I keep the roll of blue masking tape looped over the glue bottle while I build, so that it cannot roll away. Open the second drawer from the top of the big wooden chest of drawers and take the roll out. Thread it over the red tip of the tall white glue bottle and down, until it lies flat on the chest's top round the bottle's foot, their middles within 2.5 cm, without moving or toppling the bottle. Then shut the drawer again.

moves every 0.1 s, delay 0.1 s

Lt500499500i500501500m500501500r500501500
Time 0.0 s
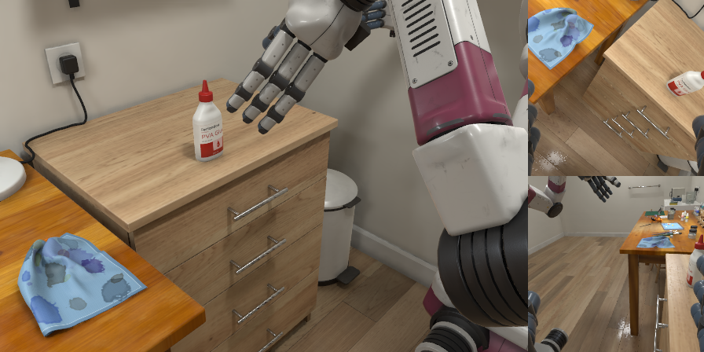C532 R567571523452509413412499548126t500425645i523574647m500574647r477574647e641507547 L499553393440573532515471594126t500576645i523426647m500426647r477426647e550566320

L496502501498502498500t500491500i500509500m500509500r500509500
L490505503496504494500t500488500i500512500m500512500r500512500e495482496
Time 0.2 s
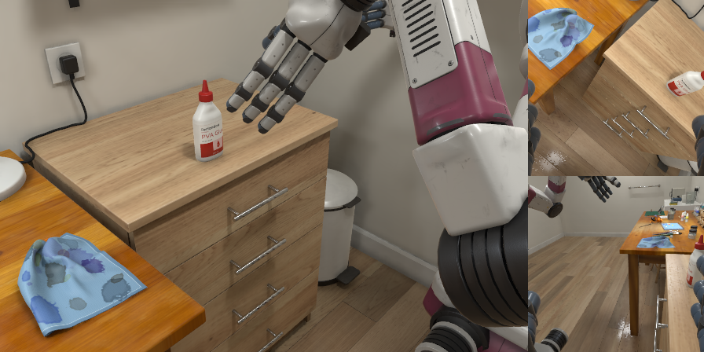C532 R567570523452509413412499548126t500425645i523574647m500574647r477574647e641507547 L499553393440573532515471594126t500575645i523427647m500427647r477427647e550566320

L482509507494507491500t500489500i500511500m500511500r500511500e491469496
L477513510492509490500t500491500i500511500m500511500r500511500e487465498
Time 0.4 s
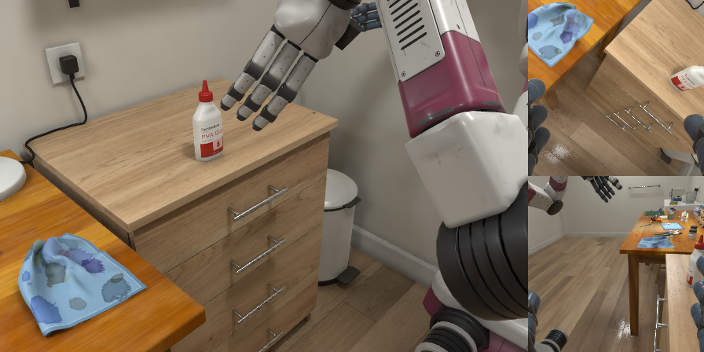C532 R567571523452509413412499548126t500425645i523574647m500574647r477574647e641507547 L496555394446578532517474595112t500566645i523436647m500436647r477436647e549563319

L473519514490511491500t500493500i500511500m500511500r500511500
L471527519488512494500t500494500i500511500m500511500r500511500
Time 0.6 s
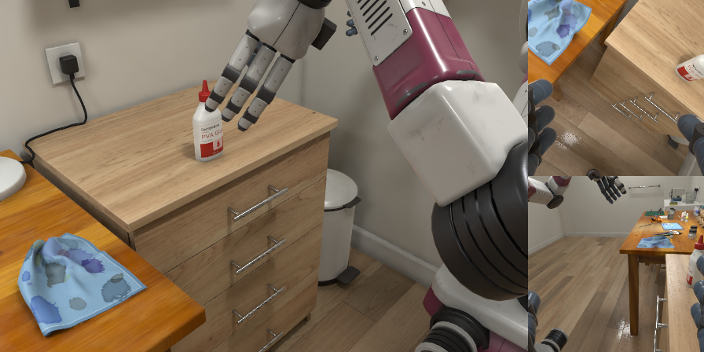C532 R567570523452509413412499548126t500425645i523574647m500574647r477574647e641507547 L491558396454584530522478595102t500562646i523442647m500442647r477442647e546556318

L474533522487513499500t500494500i500511500m500511500r500511500
L482537523488514504500t500493499i500511500m500511500r500511500
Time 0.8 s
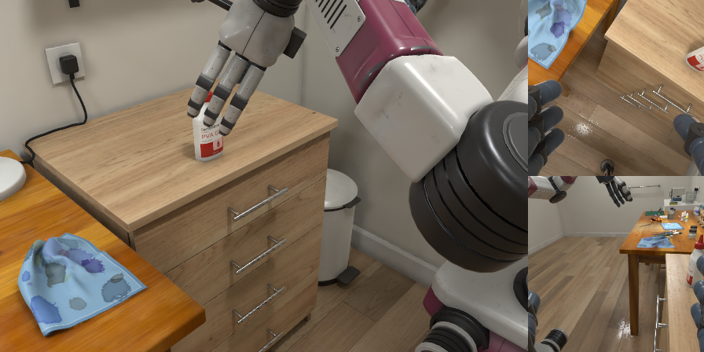C532 R567571523452509413412499548126t500425645i523574647m500574647r477574647e641507547 L485564400460588526530486594092t500558646i523449647m500449647r477449647e541550320

L490538524489514507500t500492499i500511500m500511500r500511500
L496538524490514509500t500491500i500511500m500511500r500511500
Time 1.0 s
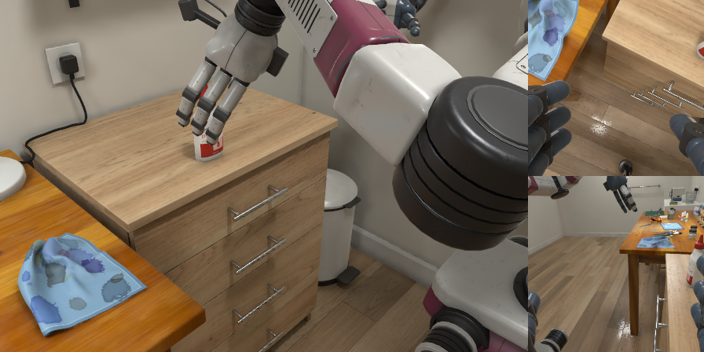C532 R567570523452509413412499548126t500425645i523574647m500574647r477574647e641507547 L481572405460589523540495591081t500555645i523456647m500456647r477456647e538546323

L501537523491515510500t500490500i500512500m500512500r500512500
L505537523491516509500t500490500i500512500m500512500r500512500
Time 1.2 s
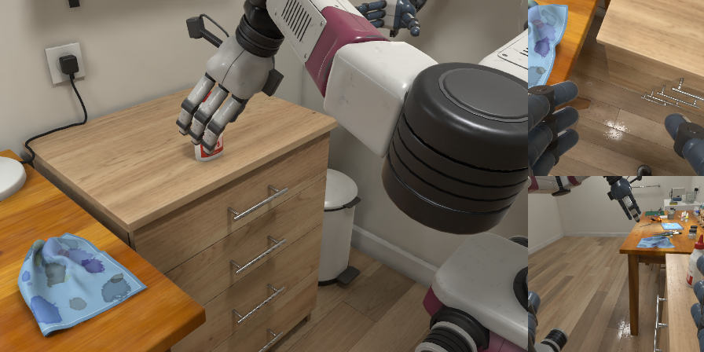C532 R567571523452509413412499548126t500425645i523574647m500574647r477574647e641507547 L481580410457588520549505587070t500550645i523462647m500462647r477462647e535544325

L507538522492517508500t500490500i500505500m500505500r500505500
L508539521492517507500t500491500i500504500m500504500r500504500
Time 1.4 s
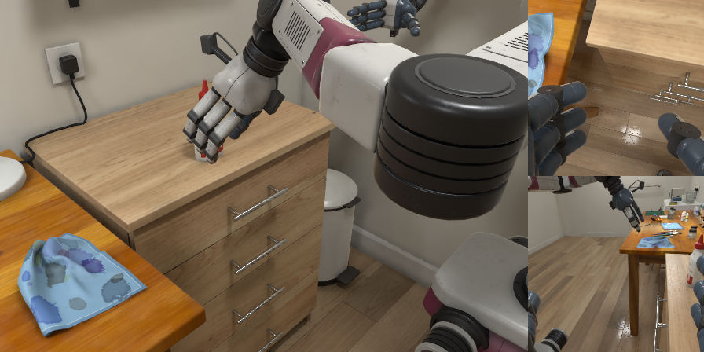C532 R567570523452509413412499548126t500425645i523574647m500574647r477574647e641507547 L482588415454587519559514580058t500544645i523469647m500469647r477469647e533542327

L509541519491517506500t500488500
L510542518491517506500t500496500
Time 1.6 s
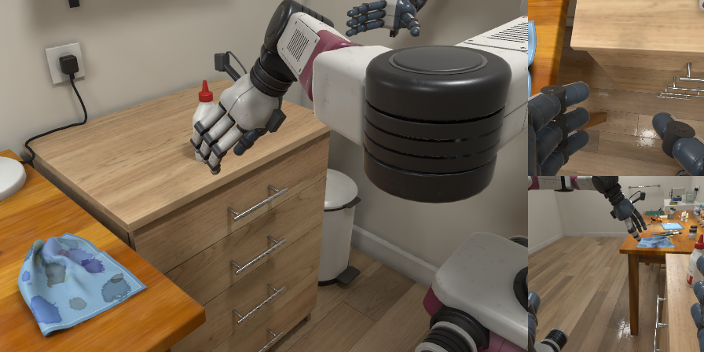C532 R567571523452509413412499548126t500425645i523574647m500574647r477574647e641507547 L483597419452586519567521571051t500539645i523470647m500470647r477470647e530540329

L510544515491517505500t500493499i500506499m500506499r500506499
L510544513492517504500i500501500m500501500r500501500
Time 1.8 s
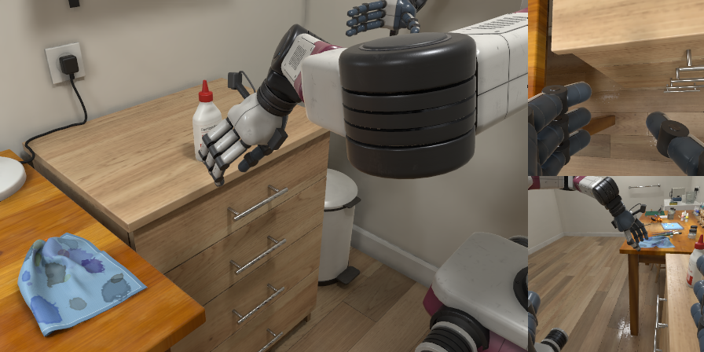C532 R567571523452509413412499548126t500425645i523574647m500574647r477574647e641507547 L485606422451585519574529561046t500535645i523471647m500471647r477471647e526538334

L510544511492517504500t500493498i500503499m500503499r500503499
L510543510492517505500t500486497i500505499m500505499r500505499
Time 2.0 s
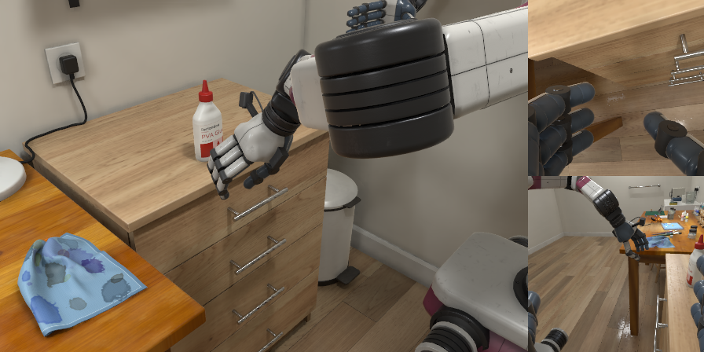C532 R567571523452509413412499548126t500425645i523574647m500574647r477574647e641507547 L487615425451585520580535549041t500532645i523474647m500474647r477474647e523537338

L510542510493518505500t500498500i500498500m500498500r500498500
L511541510494518504500
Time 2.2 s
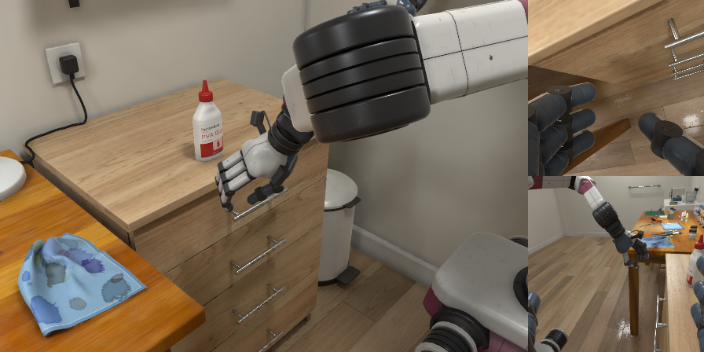C532 R567571523452509413412499548126t500425645i523574647m500574647r477574647e641507547 L489624427450584521584540536032t500526643i523476646m500476646r477476646e519537344

L513540510494518504500
L514539510494518505500t500503501
